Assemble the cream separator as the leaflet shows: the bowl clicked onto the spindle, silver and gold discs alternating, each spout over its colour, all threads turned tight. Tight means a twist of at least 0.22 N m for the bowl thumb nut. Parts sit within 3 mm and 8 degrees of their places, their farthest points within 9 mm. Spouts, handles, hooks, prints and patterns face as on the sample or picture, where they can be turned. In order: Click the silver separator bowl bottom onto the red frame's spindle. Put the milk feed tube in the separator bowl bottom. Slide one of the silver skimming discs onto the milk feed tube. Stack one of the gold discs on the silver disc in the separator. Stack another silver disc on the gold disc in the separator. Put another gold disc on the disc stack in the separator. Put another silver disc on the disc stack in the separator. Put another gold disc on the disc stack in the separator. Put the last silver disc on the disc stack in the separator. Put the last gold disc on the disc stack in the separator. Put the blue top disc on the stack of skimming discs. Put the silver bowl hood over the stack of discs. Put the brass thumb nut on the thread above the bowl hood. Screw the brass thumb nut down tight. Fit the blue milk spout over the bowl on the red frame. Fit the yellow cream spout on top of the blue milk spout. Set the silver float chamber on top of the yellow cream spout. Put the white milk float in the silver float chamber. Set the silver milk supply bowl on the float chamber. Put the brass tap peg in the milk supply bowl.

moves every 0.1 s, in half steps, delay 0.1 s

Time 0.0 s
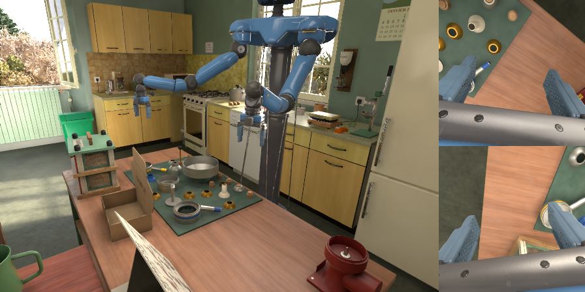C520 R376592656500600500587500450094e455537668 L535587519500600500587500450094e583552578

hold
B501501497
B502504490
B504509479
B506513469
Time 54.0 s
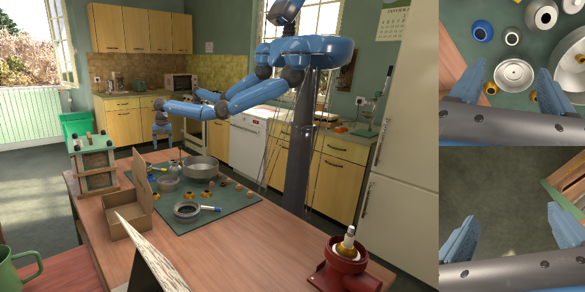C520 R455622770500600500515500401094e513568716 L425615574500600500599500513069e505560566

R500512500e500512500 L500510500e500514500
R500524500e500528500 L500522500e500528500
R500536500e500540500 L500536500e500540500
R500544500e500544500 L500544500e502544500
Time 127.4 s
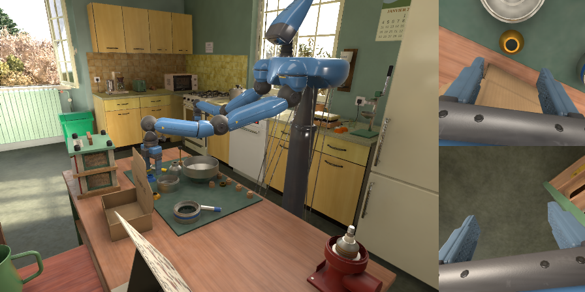C520 R455649771500600500514500401094e514592717 L422629526500600500579500439074e501574542

R500540500e500542500 L500540500e500542500
R500540500e500542500 L500538500e500542500
R502542500e500542500 L502540498e500542500
R502538500e500540500 L502538498e500540500
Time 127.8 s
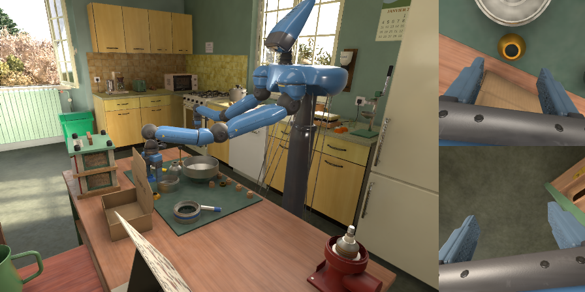C520 R455658771500600500514500401094e514602717 L422638526500600500579500439074e501583542

R500538500e500540500 L500538500e500540500
R500540500e500542500 L500540500e500542500
R500540498e500542500 L500540500e500542500
R500536498e500542500 L500536500e500540500
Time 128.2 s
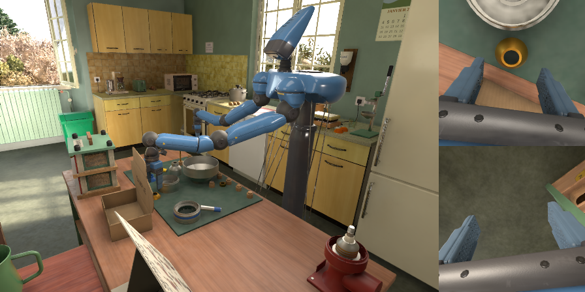C520 R455667771500600500514500401094e514611717 L422647526500600500579500439074e501593542

R500528500e500540500 L500528500e500540500
R500516500e500526500 L502516500e500526500
hold
R502500500 L500500500
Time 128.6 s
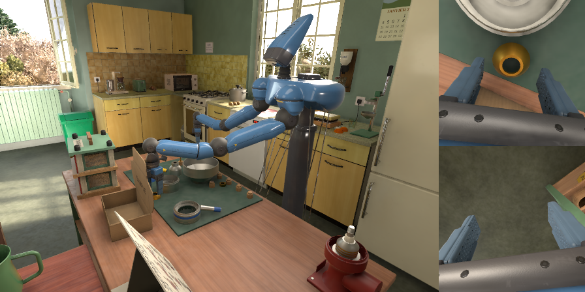C520 R455674771500600500514500401094e514619717 L422653526500600500579500439074e501601542

hold
hold
hold
R500500500 L500520500
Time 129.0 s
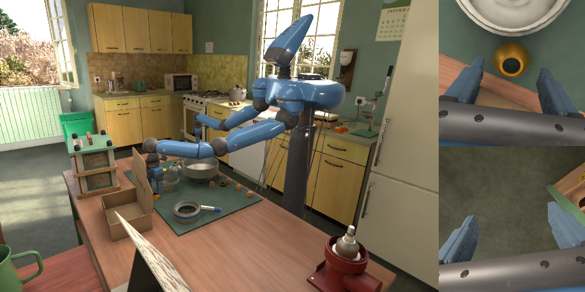C520 R455674771500600500514500401094e514619717 L422653526500600500579500439074e500600542

L502536500
L502538500
L500532500
L500518500
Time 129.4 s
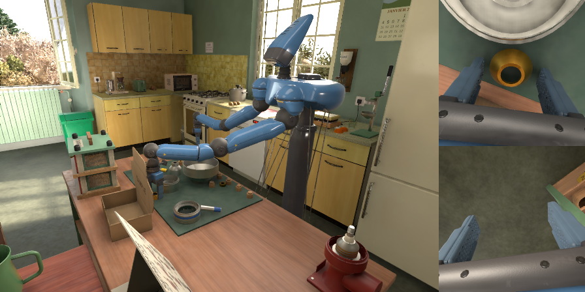C520 R455674771500600500514500401094e514619717 L422660526500600500579500439074e501601542

L500506500
hold
L500502500500500500476
hold
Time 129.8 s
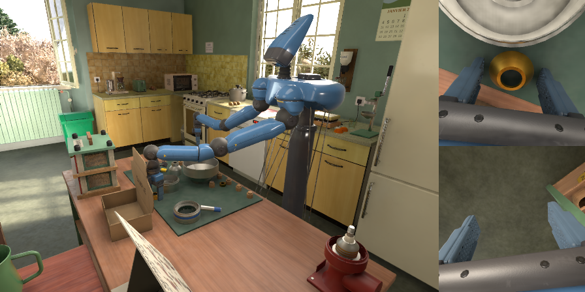C520 R455674771500600500514500401094e514619717 L422662526500600500579500439074e501601542

hold
hold
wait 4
R500498500 L500500500
R500490500e500492500 L500492500e500494500
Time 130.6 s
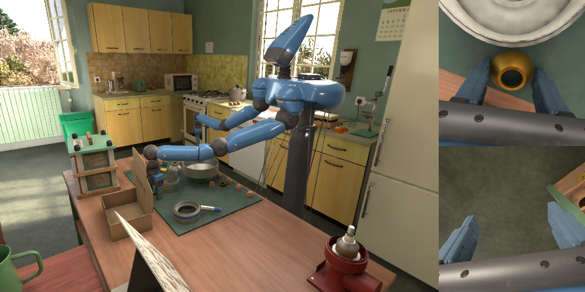C520 R455674771500600500514500401094e514619717 L422662526500600500579500439059e501600542

R500478500e500478500 L500480500e500480500
R500466500e500466500 L502466500e500468500
R502458500e500460500 L502456500e500462500
R502452500e500460500 L502450500e500460500
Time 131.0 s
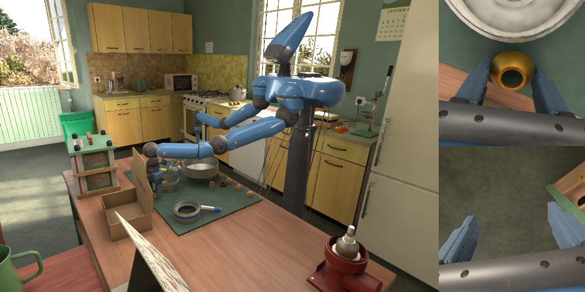C520 R455669771500600500514500401094e513615717 L422657526500600500579500439059e501597542

R500450498e500460500 L500450500e500460500
R500456498e500460500 L500456500e500460500
R500460500e500460500 L500460500e500458500
R500460500e500460500 L500460500e500460500
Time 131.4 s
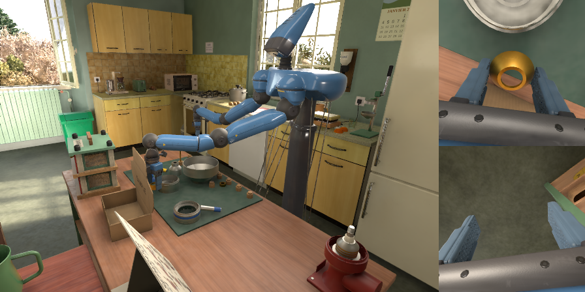C520 R455657771500600500514500401094e513603717 L422646526500600500579500439058e501585542

R500462500e500460500 L500462500e500462500
R500460500e500460500 L502460498e500462500
R502458500e500460500 L502458498e500460500
R502458500e500460500 L500458500e500458500
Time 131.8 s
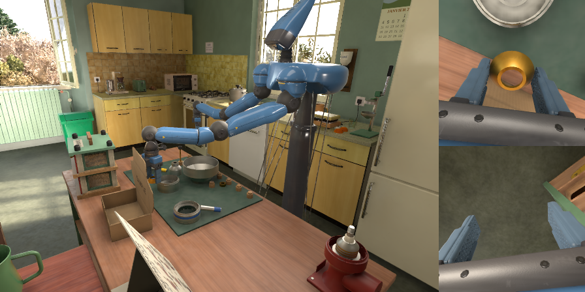C520 R455650771500600500514500401094e513597717 L422638526500600500579500439059e501579542

R500462500e500460500 L500460500e500460500
R500462500e500460500 L500462500e500462500
R500460500e500460500 L500462500e500462500
R500460500e500462500 L500460500e500462500
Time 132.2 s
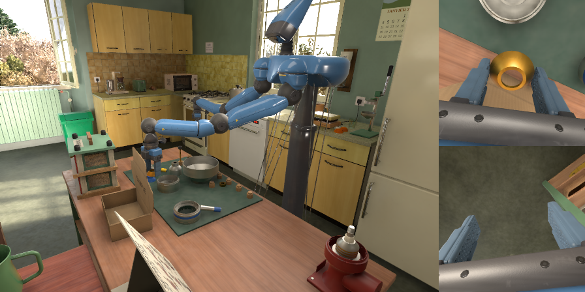C520 R455641771500600500514500401094e513588717 L422629526500600500579500439058e501570542

R500464500e500464500 L502462500e500464500
R502464500e500462500 L502462500e500464500
R502462500e500460500 L500462500e500460500
R500460500e500460500 L500460500e500458500
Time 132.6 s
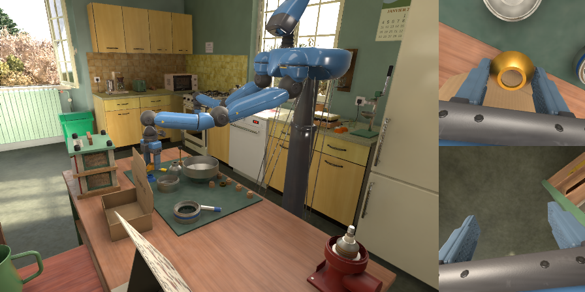C520 R455632771500600500514500401094e513579717 L422620526500600500579500439059e501561542

R500462500e500460500 L500464500e500460500
R500472500e500462500 L502472500e500462500
R502484500e500476498 L502484500e500474500
L500494500
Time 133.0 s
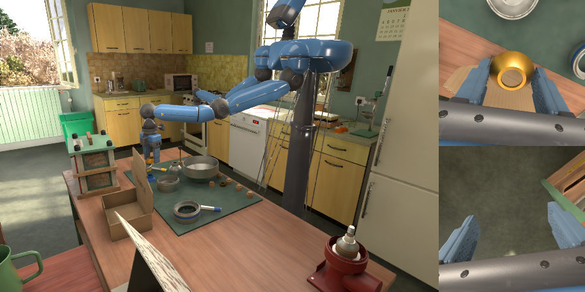C520 R455624771500600500514500401094e513570717 L422613526500600500579500439058e501552542

hold
R498498500
hold
hold
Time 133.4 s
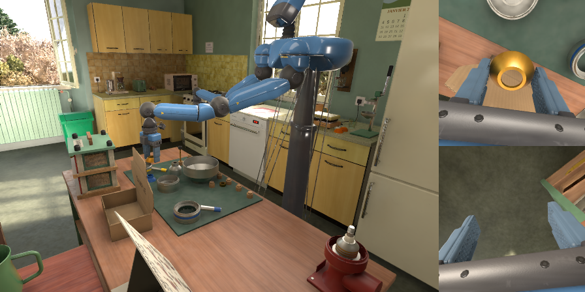C520 R455624771500600500514500401094e514569717 L422612526500600500579500439059e501551542

L511484489
L525472475500498500500
L548478456500496500500
L566490440500494500500
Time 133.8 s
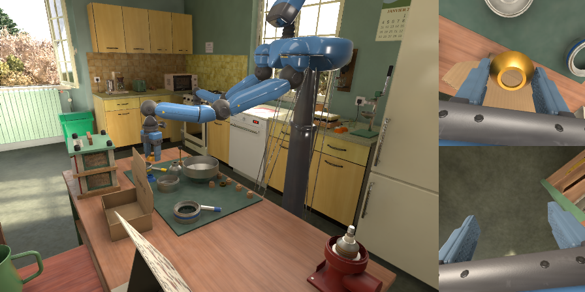C520 R455624771500600500514500401094e513569717 L425609524500600500580500440058e503556541

L578498429500492498500
L580498427500492500500
L580500427497492510500
L578500427492492519500
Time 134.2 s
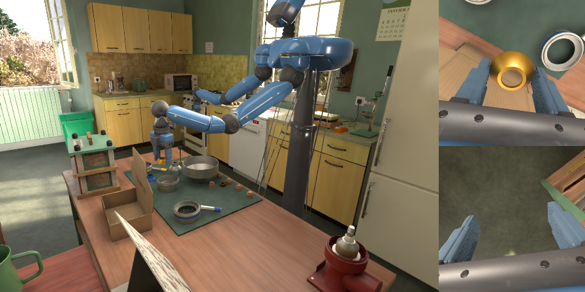C520 R455624771500600500514500401094e513569717 L441608509499600500583501444058e514571535

L578498427490492519500
L578498427490490517500
L580498429490488513500
L582498430491488509500
